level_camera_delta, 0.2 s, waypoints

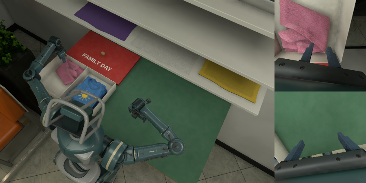R 68 1241 518, 3 100 9, 81 3 -59, 101. L -519 1312 1010, -1 100 0, -70 -1 71, 39. Base. Camera 1420, 5 87 49, 100 -5 0

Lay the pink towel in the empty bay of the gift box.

R500500500 L511496492500519500500 B500500500
